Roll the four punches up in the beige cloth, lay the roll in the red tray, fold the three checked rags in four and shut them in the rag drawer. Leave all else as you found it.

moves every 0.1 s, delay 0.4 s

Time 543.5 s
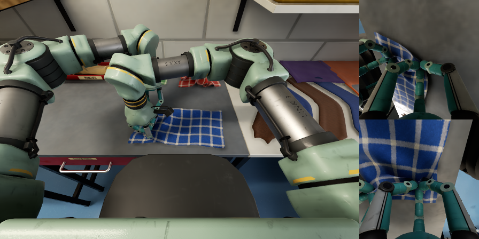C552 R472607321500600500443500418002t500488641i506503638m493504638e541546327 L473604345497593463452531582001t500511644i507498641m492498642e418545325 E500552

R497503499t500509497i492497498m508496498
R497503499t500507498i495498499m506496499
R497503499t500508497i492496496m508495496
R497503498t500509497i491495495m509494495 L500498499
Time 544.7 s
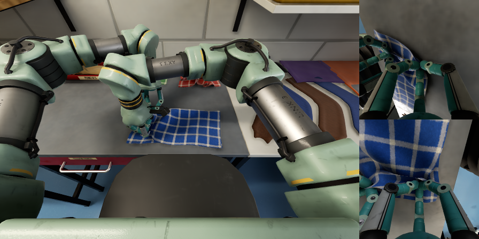C552 R469607321500600501443501418000t500491643i505502642m493504643e538545327 L473604345497593463452532582001t500511644i507498641m492498642e418545325 E500552

R500503498
hold
hold
hold
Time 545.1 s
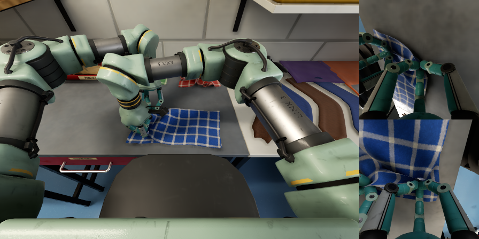C552 R468607321500600501443501418000t500492643i504501641m495505643e537545327 L473604345497593463452532582001t500511644i507498641m492498642e418545325 E500552

R502495497501500500500 L502495499501500501500
R504488496502499500500 L503490499
R505482495503499500500 L505487499
R506479495503499500500 L505485498501500500500
R506480494503499500500 L505486498502500500500
R505480495503499500500 L505486498
R505480495504499500500 L504486498502499500500
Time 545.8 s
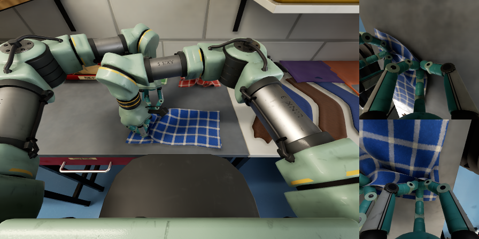C552 R468605320500600502444502417000t500492643i504501641m494504643e538543327 L473602345497593463452531582001t500511644i507498641m492498642e419543325 E500552

R505482496504499500500 L505486498
R504487497
R502492497501499500500
R501496498 L501497499
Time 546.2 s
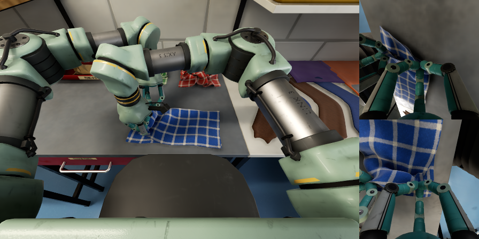C552 R470599319500600505445505417000t500492643i504501641m494504643e539538326 L474598345497594465452529583001t500511644i507498641m492498642e419541325 E500552

hold
hold
R501499499
R503495498501500500500 L503495499501500500500
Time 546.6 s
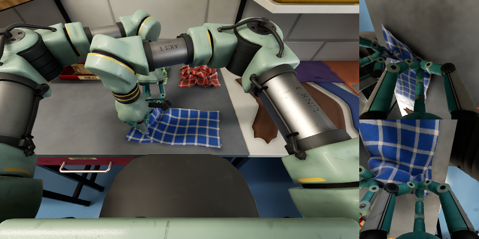C552 R471595318500600508446507416000t500492643i504501641m494504643e539535326 L475595345497594466452529583001t500511644i507498641m492498642e420539325 E500552

R507488497502500500500 L508488499503501500500
R511481496503500500500 L513481499504501500500
R514478496503500500500 L516478498504501500500
R516478496 L518478498503500500500
R518480497502500500500 L519479498503500500500
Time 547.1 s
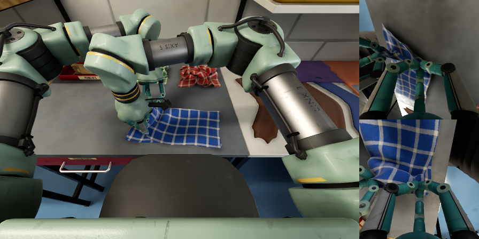C552 R471594318501600509446508416000t500492643i504501641m494504643e540534325 L476594345497594467452528583001t500511644i507498641m492498642e420539324 E500552

R519481496 L520480498
R520481497 L522481498
R522482497 L523482498
R523484497 L524484498
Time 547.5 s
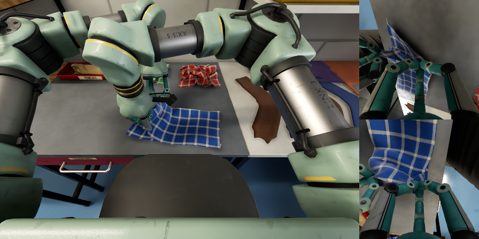C552 R476587317501599512446510417000t500492643i504501641m494504643e544529325 L481587345497596471452525584001t500511644i507498641m492498642e423534325 E500552

R525486496 L524486498
R525489496 L525489497
R526492497 L525492497
R526494497 L526494497
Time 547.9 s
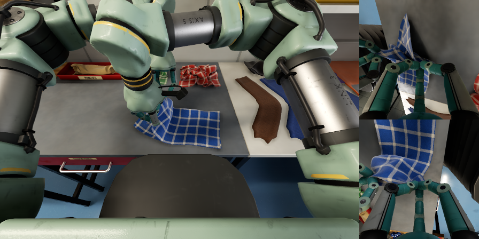C552 R483582317500599513446511417000t500492643i504500641m495504643e550525324 L488582344497596471452524585001t500511644i507498641m492498642e430531325 E500552

R527495497 L527495498
R527496497 L528496497
R527496496 L528497497
R527497496 L527498497
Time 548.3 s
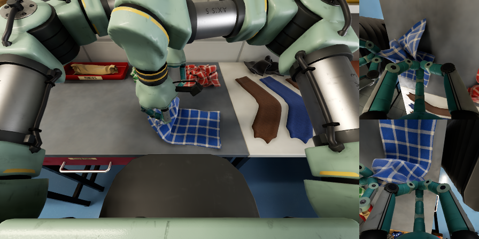C552 R491579316500599513446511417000t500492643i504500641m495504643e558524324 L496579343497596471452524585001t500511644i507498641m492498642e437529326 E500552

R526499497 L526499497
R526501497 L526501497
R526504497 L526503497
R526506497 L526506498
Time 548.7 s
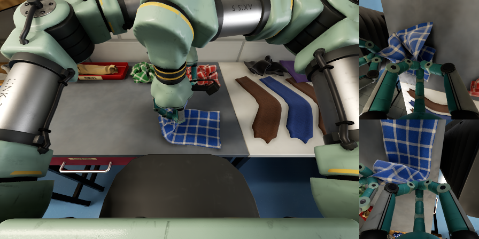C552 R499578315500599512446511417000t500492643i504500641m495504643e567523323 L505578343497596471452524585001t500511644i507498641m492498642e445528326 E500552

R525509496 L525509498
R525511496 L524511498
R523512497 L523512497
R522513497 L522512497
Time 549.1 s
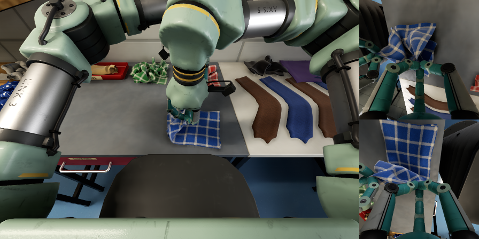C552 R508579315500599513446511417000t500492643i504500641m495504643e576524321 L513579342497596471452524585001t500511644i507498641m492498642e453529326 E500552

R521513497 L521513497
R520515497 L520514498
R519516497 L519515498
R518518497 L518517498
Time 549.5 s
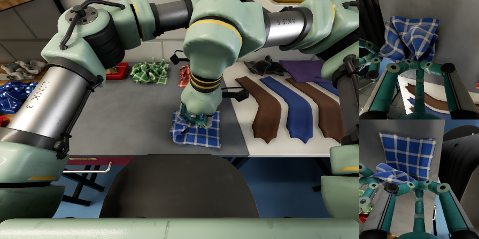C552 R516583314500599512446511417000t500492643i504500641m495504643e584528320 L521583341497596471452524585001t500511644i507498641m492498642e461532326 E500552

R517519497 L517519498e520520500
R516520497 L517520498e519520499
R513518498 L513517498
L508511498
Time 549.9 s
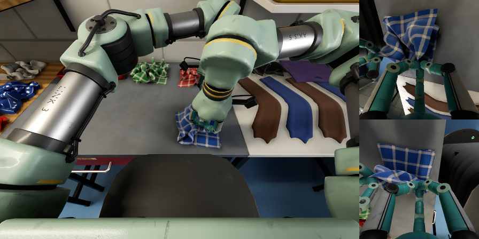C552 R523589313500599512446511417000t500492643i504500641m495504643e591532319 L528589341497596471452524585001t500511644i507498641m492498642e467536326 E500552

hold
L500500499
hold
hold
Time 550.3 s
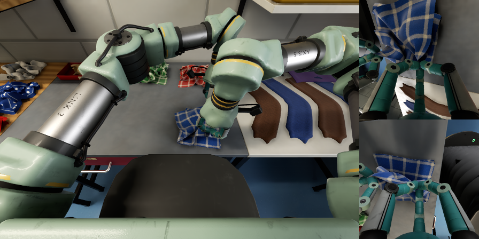C552 R527595313500599512446511417000t500492643i504500641m495504643e595536317 L533595340497596471452524585001t500511644i507498641m492498642e472541325 E500552

hold
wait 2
R492493499500500499500 L491492500
R484487500 L484487500
R477482500 L477482501
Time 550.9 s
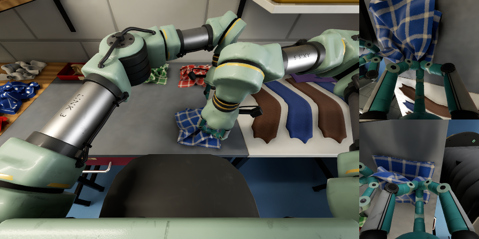C552 R528595313500599512446511417000t500492643i504500641m495504643e596537317 L533595340497596471452524585001t500511644i507498641m492498642e472541325 E500552

R474481500 L475482501
R473481500 L475482501
R474482500 L475483500499500500500
R473483500 L475484500
R473484501 L474485501
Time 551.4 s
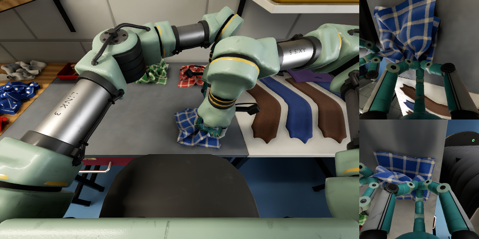C552 R523592313501599512446511417000t500492643i504500641m495504643e589533319 L528592341497596472452524585001t500511644i507498641m492498642e466539326 E500552

R472486501 L474486501
R472487501 L474487501
R471488500 L474489501
R471489500 L473490501
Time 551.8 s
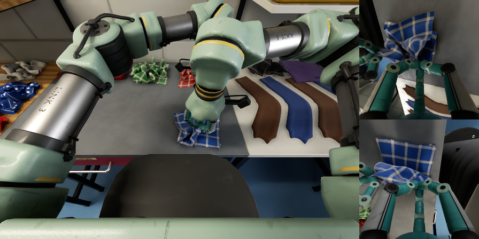C552 R515586314501599512446511417000t500492643i504500641m495504643e581529321 L521587341497596471452524585001t500511644i507498641m492498642e459535327 E500552

R471490500500499500500 L473491501
R471490500t500521486 L473491501
R470491500 L473492501
R470492500500500500500 L473492501
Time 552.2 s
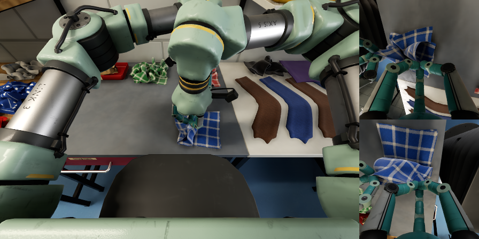C552 R507583315501599512446511417000t500492643i504500641m495504643e573526323 L513584342497596471453524585001t500511644i507498641m492498642e451533327 E500552

R469493500 L472494501
R471494500 L473495501
R478495500 L481496500
L490497500
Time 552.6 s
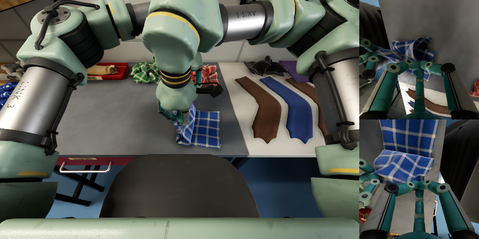C552 R498580316501599512446511416000t500492643i505500641m495504643e564524323 L505581343497596471452525584001t500511644i507498641m492498642e444531327 E500552

hold
L500498500500500500500
hold
hold
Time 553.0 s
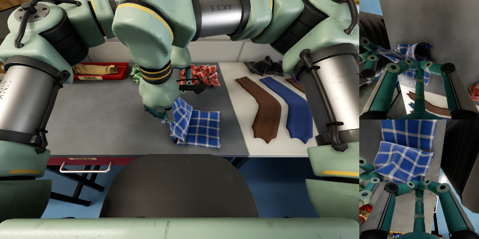C552 R489579316502599512446511416000t500492643i505500641m495504643e557523323 L497580343497596471452525584001t500511644i507498641m492498642e438530326 E500552

R505504497 L505503499
R512508497 L510507498501500500500
R518512497 L516511498
R520513497 L518512498502500499500
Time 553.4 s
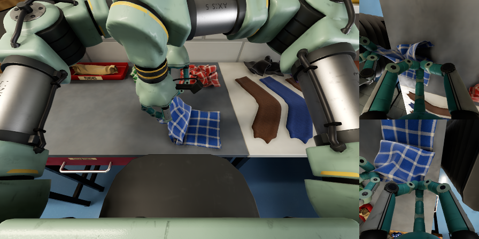C552 R489578316502599512446511416000t500491643i504500641m495504643e556523323 L497580343497595470452525584001t500511644i507498641m492498642e437530326 E500552

R520514496501500500500 L518513498
R520515496 L517513498
R520514496 L517512498501499500500
R520514497 L517512498502499500500
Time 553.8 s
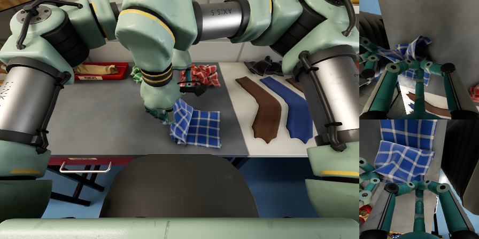C552 R493581316502599512446511416000t500492643i505500641m495504643e561525324 L500583343497596471453524585001t500511644i507498641m492498642e441532327 E500552

R520514497501500500500 L518512498
R521514497 L518512498
R521513497 L517512497502500500500
R521513496501500500500 L517512497
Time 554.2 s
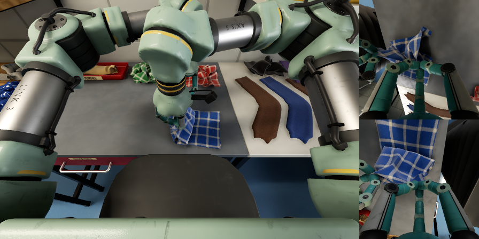C552 R499586315501599513446512416000t500492643i505500641m495504643e567529324 L505587343498596472452524585001t500511644i507498641m492498642e444536328 E500552

R520514496 L517512498502500499500
R520514497 L517512498
R520513497501500500500 L517512498502500499500
R520513497 L517512498
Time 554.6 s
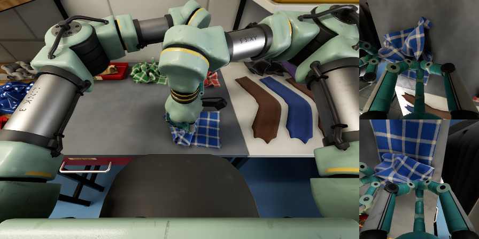C552 R506591315501599514446512417000t500492643i505500641m495504643e574532324 L511592342498597474452522585001t500511644i507498641m492498642e449538329 E500552

R521513497501500500500 L517511497502500500500
R521512497501500500500 L517511497502500500500e517512500
R521512497502500500500 L517512497502500500500e518513500
R520512496 L517512498502500500500
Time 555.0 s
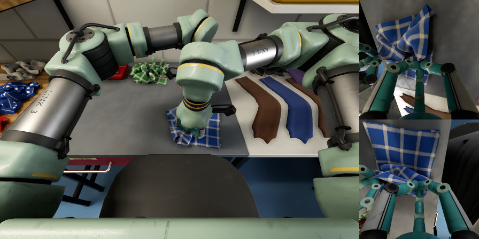C552 R513596314501599515446513417000t500492643i505500641m495504643e580535323 L517596342499597476452521585001t500511644i507498641m492498642e453542329 E500552

R520513496 L517512498502500500500
R519512496501500499500 L516511498502500500500
R514508497 L511507498
hold
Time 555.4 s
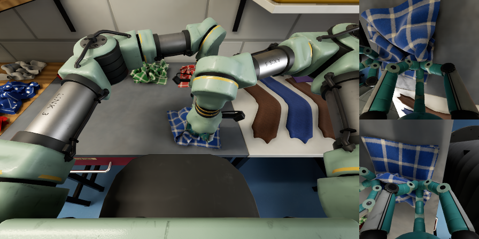C552 R520600313501599516446514417000t500492643i505500641m495504643e587538322 L522600341498597477452519586001t500511644i507498641m492498642e459545329 E500552

L501500499
hold
hold
hold
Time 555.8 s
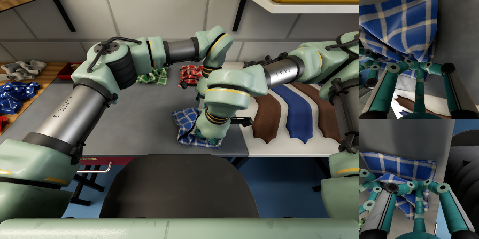C552 R526604313501599517446515417000t500492643i505500641m495504643e592541320 L527604341498598479452518586001t500511644i507498641m492498642e463547328 E500552

R493490500 L494491500499500499500
R486482501499500500500 L488483500
R480475501 L482477501498500500500
R477474502498500500500 L480476501497500500500
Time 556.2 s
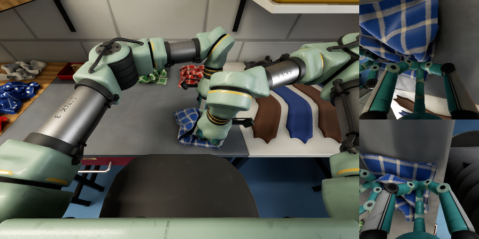C552 R526604313502599517446515417000t500492643i505500641m495504643e592541320 L528604341498598479452517586001t500511644i507498641m492498642e463547328 E500552

R476476501 L479477500
R476477502 L479478501497500500500
R475479501499500500500 L478480500
R474480501 L477482500
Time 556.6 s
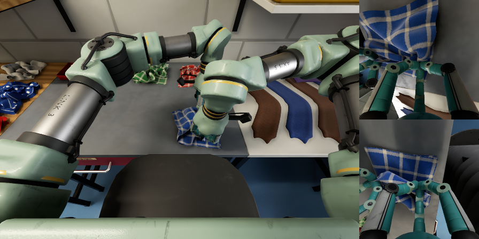C552 R521598313502599516446514417000t500492643i505500641m495504643e587537321 L523598341499597477452519586001t500511644i507498641m492498642e459543328 E500552

R473482501 L476483501
R472483501 L474484501
R471484501 L473485501
R470485501 L472486501
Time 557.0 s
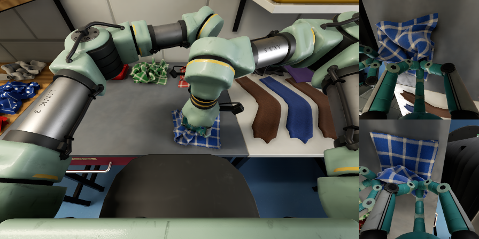C552 R513591314502599514446513417000t500492643i505500641m495504643e580532323 L517592342499597475452521585001t500511644i507498641m492498642e453539328 E500552

R469486501 L471487501
R469488501 L471488501
R469490501 L471491501
R470493500 L472494501
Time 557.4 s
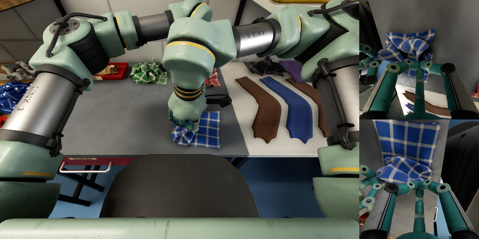C552 R504586315502599514446513417000t500492643i505500641m495504643e571528324 L508587343499597475452522585001t500511644i507498641m492498642e445536328 E500552

R471497500 L473497501
R472501500 L474500501
R473505501500500501500 L475504501
R474509501 L475508501
